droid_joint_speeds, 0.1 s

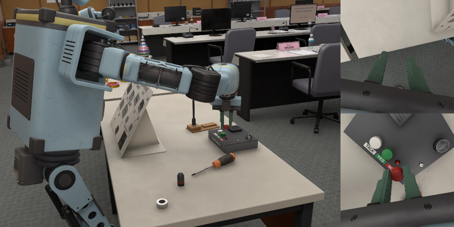R joints 82 46 -79 81 76 -84 -4, 530 -321 100, 0 0 -100, 63 -78 0, 21. L joints 118 70 -89 106 -82 102 166, 422 402 331, 1 0 -100, -76 -65 -1, 34. Torso joints 492. Base. Camera -423 -1217 608, 56 76 -33, 79 -61 -4

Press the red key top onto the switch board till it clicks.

[-0.08, -0.01, -0.01, -0.04, -0.04, 0.09, -0.02, 0.99, 0.00, 0.00, 0.00, 0.00, 0.00, 0.00, 0.00, 0.69, 0.000, 0.000, 0.000, 0.00]
